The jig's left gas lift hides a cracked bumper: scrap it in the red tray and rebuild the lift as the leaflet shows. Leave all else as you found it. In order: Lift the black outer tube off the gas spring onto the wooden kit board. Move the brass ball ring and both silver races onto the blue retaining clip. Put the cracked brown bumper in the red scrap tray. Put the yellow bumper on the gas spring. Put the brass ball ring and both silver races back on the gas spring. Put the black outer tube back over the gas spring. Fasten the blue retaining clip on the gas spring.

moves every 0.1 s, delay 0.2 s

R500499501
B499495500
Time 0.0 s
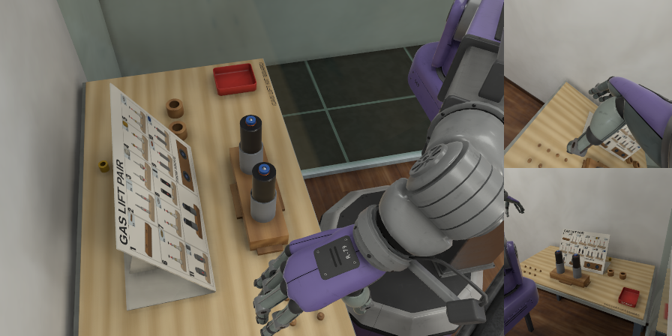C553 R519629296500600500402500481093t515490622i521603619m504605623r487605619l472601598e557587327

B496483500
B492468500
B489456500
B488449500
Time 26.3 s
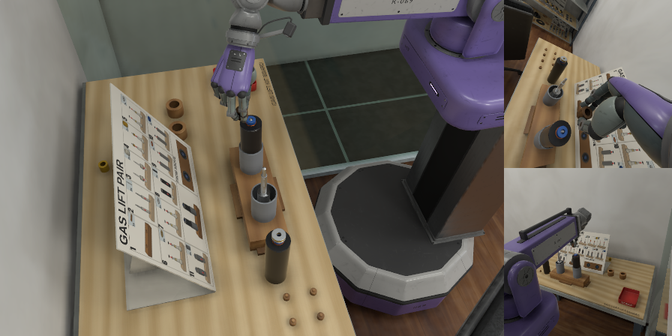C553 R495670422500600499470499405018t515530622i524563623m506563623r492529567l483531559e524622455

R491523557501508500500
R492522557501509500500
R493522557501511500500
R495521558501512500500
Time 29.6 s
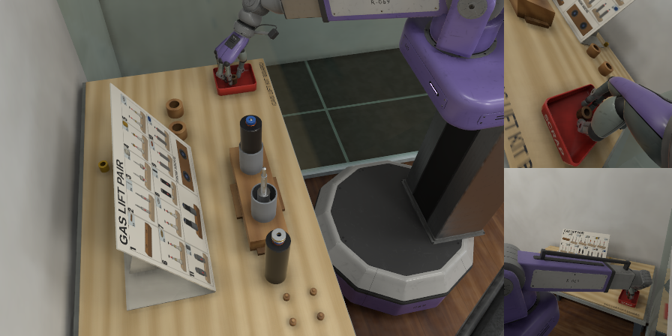C553 R487732516500600500425500434024t515527622i524566623m506566623r492530567l482531559e526673526

R481465473500492500500r499501506l500501507
R473471463500488500500i499501500l500502507
R466482458500484500500
R463491458499481500500r500500501
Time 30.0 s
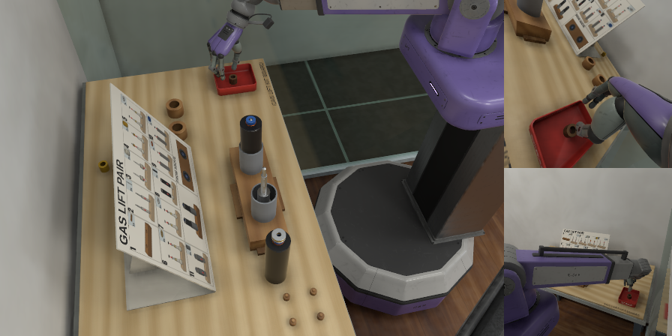C553 R483721511500600500428500430038t515521622i524574623m506574623r491531575l482531565e522663522

R461497458499480500500
R462499460499480500500
R468499466499483501500l500500501
R477499475499488501500
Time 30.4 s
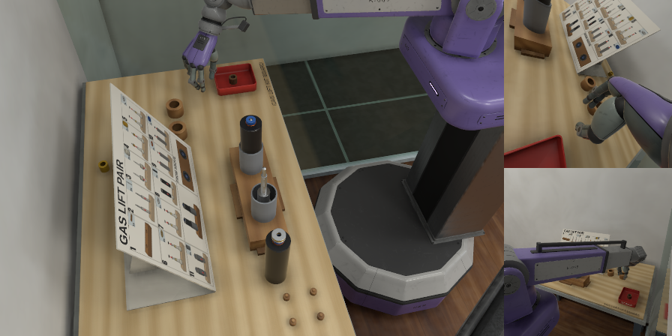C553 R467716492501600501450501413038t515521622i523574623m506574623r491531578l482532570e503660512

R487499485499493501500
R495499494
R499499499500499500500
hold
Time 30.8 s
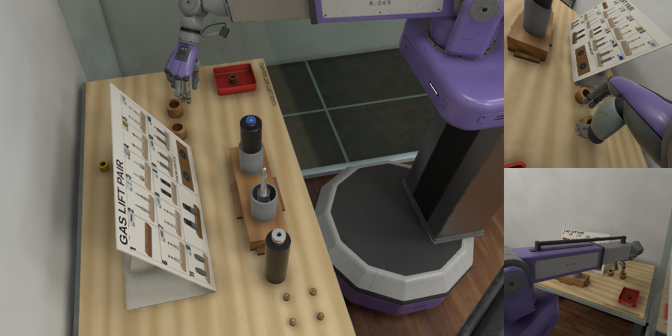C553 R458716483500600500464500407038t515521622i523574623m506574623r491531578l482532570e489660504

hold
B501500500
B508500500
B521500500
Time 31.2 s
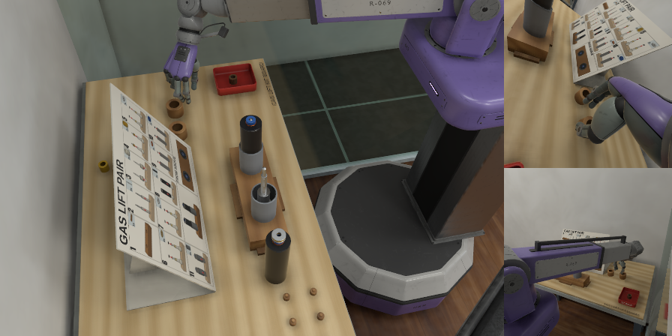C553 R458716482500600500465500406038t515521622i523574623m506574623r491531578l482532570e488660504

B534500500
B544500501
B549500501
B550500501
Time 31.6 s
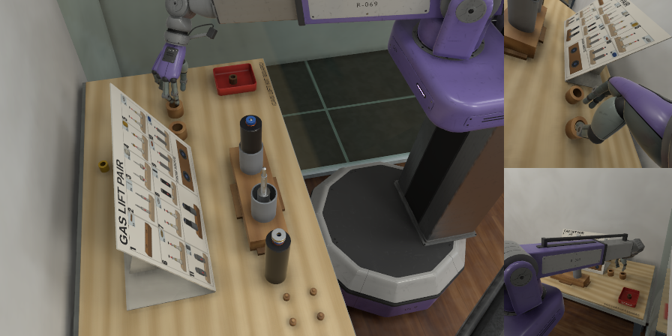C553 R448716480500600500465500406038t515521622i523574623m506574623r491531578l482532570e481660503

B544500500
B534500500
B520500500
hold
